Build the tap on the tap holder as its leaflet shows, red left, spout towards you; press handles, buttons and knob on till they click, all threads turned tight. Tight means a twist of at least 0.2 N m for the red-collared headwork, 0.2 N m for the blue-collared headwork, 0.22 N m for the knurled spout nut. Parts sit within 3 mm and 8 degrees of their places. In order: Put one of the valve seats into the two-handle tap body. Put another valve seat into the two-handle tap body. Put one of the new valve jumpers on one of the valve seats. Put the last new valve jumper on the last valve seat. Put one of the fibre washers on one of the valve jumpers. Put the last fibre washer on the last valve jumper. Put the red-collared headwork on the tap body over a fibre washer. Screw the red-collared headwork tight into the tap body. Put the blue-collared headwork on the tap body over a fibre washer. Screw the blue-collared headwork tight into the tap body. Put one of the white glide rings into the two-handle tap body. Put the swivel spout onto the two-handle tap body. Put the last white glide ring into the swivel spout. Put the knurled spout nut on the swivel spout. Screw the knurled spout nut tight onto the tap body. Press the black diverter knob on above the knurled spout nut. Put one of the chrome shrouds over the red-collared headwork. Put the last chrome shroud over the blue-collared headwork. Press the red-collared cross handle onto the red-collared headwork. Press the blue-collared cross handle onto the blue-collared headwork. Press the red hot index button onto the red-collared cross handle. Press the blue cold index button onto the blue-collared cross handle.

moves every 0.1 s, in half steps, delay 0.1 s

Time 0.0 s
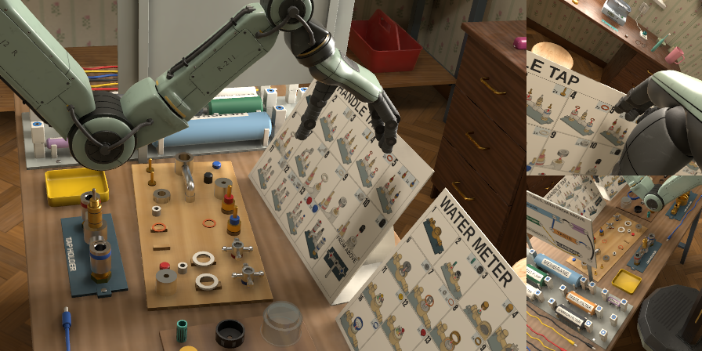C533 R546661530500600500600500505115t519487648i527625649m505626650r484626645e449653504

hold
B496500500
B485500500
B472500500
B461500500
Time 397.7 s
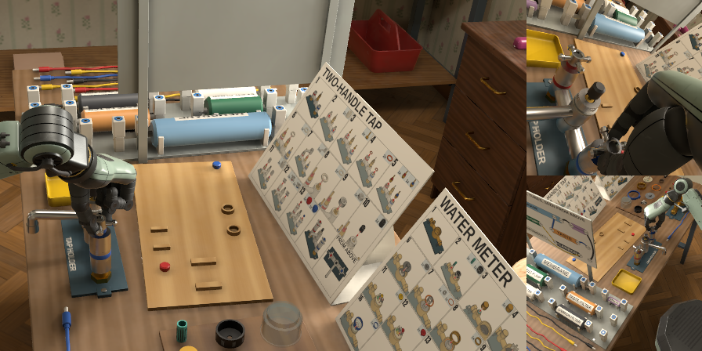C533 R447699508500600500550499586006t520539648i521572649m508554576r487552567e355671486

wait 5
Rt503532487i505471487
R500500500t501516495i502485495
Rt499500500i499500500
Rt499500500i499501500
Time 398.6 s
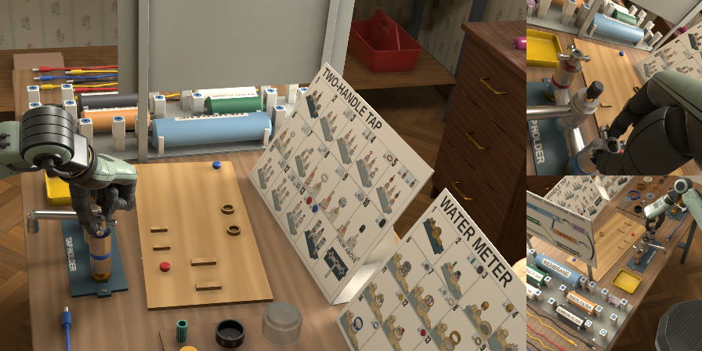C533 R447699508500600500551499586007t520538648i521573649m508554576r487552567e355671486

Rt500499500i500501500
R500500500
Rt500499499i499500499
Rt500495499i499504499m500500501r500499501
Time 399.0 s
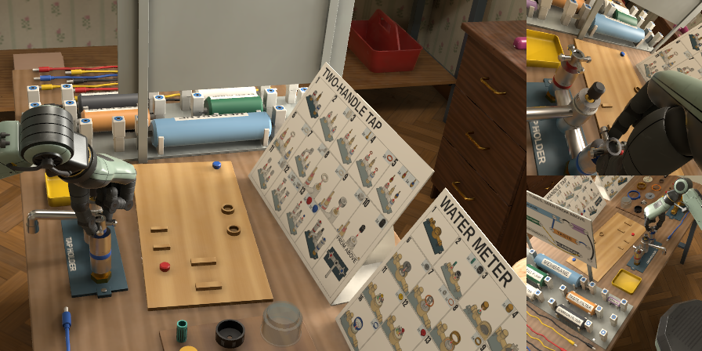C533 R447699508500600500550500586010t520536648i521575650m508554576r487552567e355671486

Rt499494500i498507500m500498504r500498506
Ri499507501m500499509
Rt500498501i500503501m500499506r500499506
R500492500m499501505r500499506
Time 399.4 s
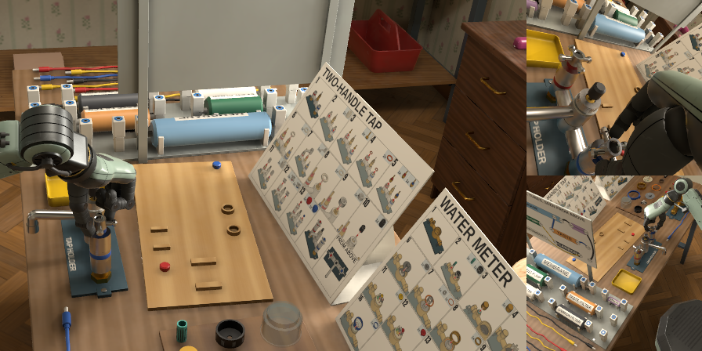C533 R447699508500600500550500586018t519530648i520582650m509552582r487550573e355671486

R500478500t500501500m499501504r500499506
R500468500t500501500i500499500
R500464500
R500468500m500500502
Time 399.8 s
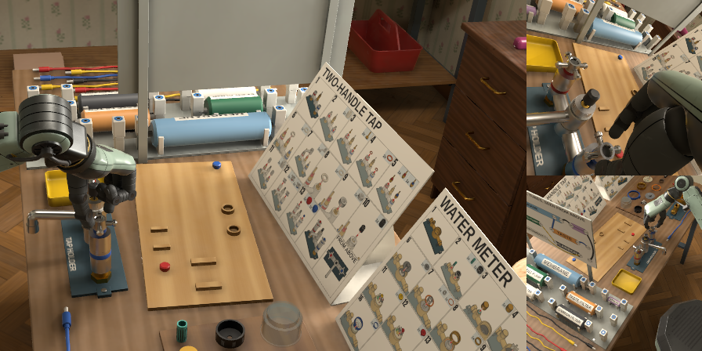C533 R447692508501600500550500586018t520531649i521582650m508553587r487549579e358671485

R500476500m500500502
R500486500
Rm500500502
hold
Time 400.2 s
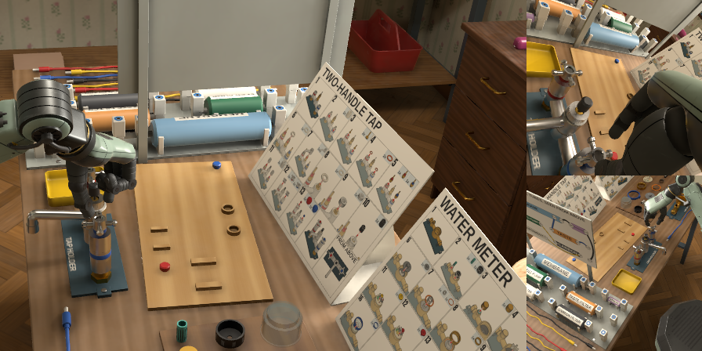C533 R447689508500600500550500586017t520531649i521582650m508553589r487549579e359671485

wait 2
Rt500494501i499507501
Rt499481503i498522503
Rt500467501i499531501
Rt500463498i500531498
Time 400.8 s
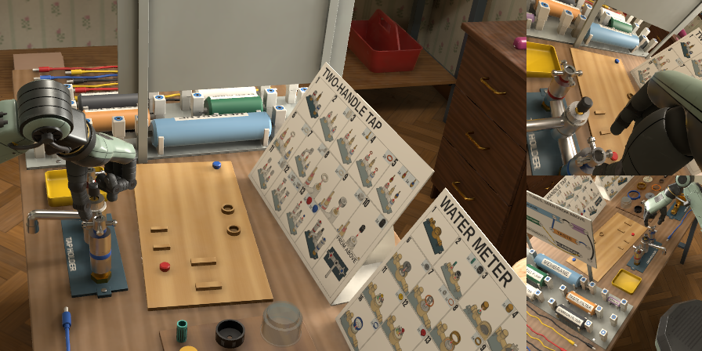C533 R447689508500600500550500586036t519520651i519596653m508553590r487549579e360671485

Rt501473496i501523495
hold
hold
hold
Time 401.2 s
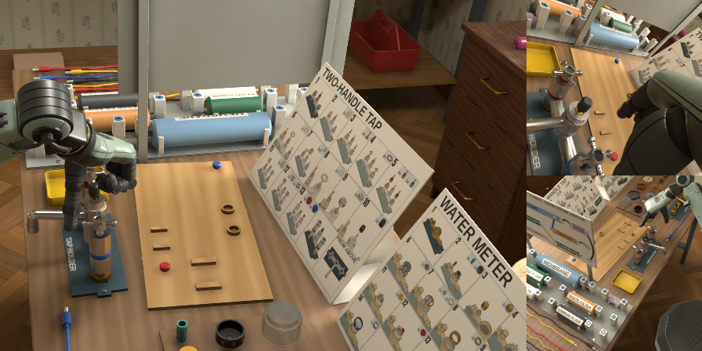C533 R447689508500600500550500586081t520487647i520620650m508553590r487549579e360671485

hold
R504484502500502500500t500504502i500501500
R512470503500506500500t500507501i499500500
R536476508500510500500t500507502i500499500
R560492516501516498500t500513502i500490502m500500497r500500498
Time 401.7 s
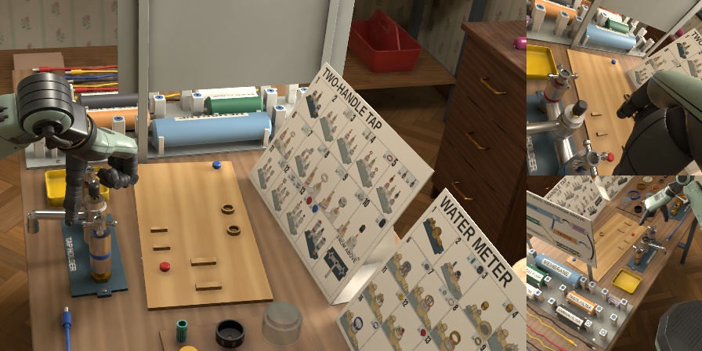C533 R448686508500600500552500585077t520490648i520620650m508553590r487549579e362670485

R575522518501520498500t500503500i500499500m500499500r500500501
R577550518503524499500t500502499i500498499
R569570517503526497500t500500499i500500499m500500501
R555582514502528494500t500503499i500497499
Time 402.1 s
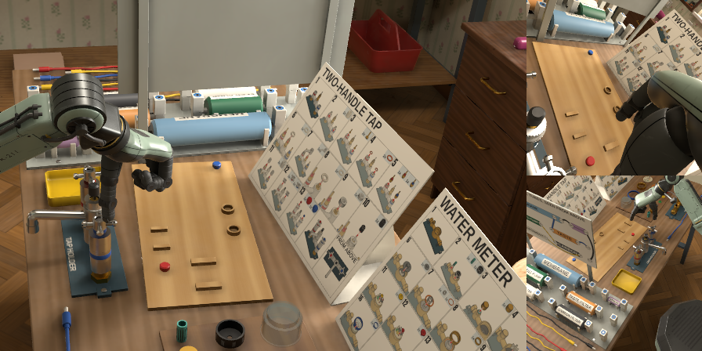C533 R463690512500600501564499577067t520498649i520616651m508552589r487549580e370669486

R542590509502528494500t500504500i500495500
R530592506502524494500t500508501i500492501m500500499r500500499
R518584503500520494500t500520501i501480501m500500496r500500496
R508570501500516496500t500503500i500498500m500500501r500499500
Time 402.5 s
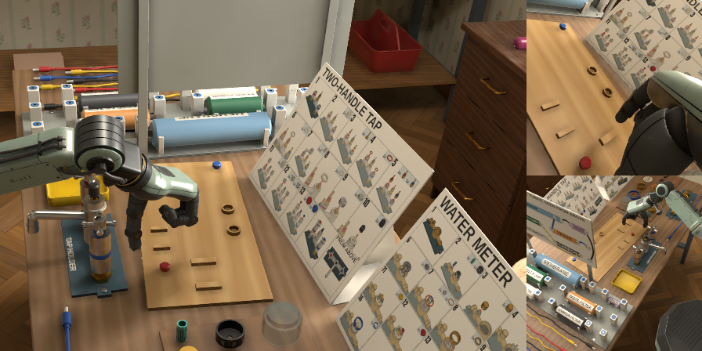C533 R474711515502600503579497561057t520504649i520608651m508553589r487549580e367670487

R504554502502512496500t499501499i499500499r500500501
R500540500502508496500t499498498i499502498m500500503r500500502
R498522499t500505494i500494493
Rt501510486i501491488
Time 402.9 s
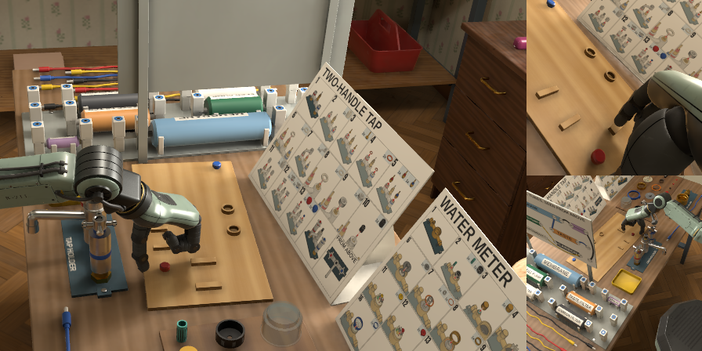C533 R475722515504600503584495555048t519510648i519602649m508553590r487549580e364670487

Rt502511481i502491484
Rt502508485i502491486
Rt502508492i502491492
Rt501506498i502490497
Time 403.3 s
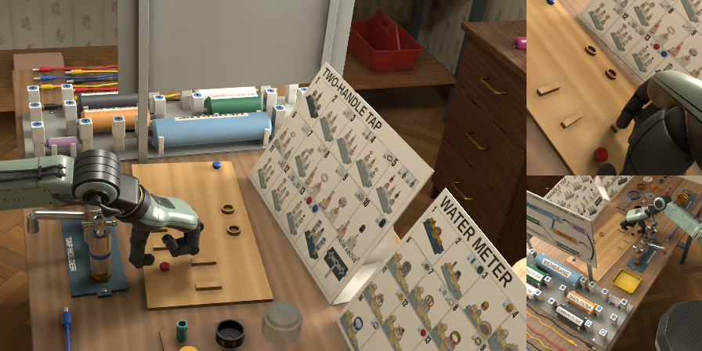C533 R475722515505600503584495554029t522523629i522589632m508553590r487549580e364670487

Rt500503500i500497500
Rt500502500i500496500
Ri500499500
Rt500504498i501491497m500500497r500500498
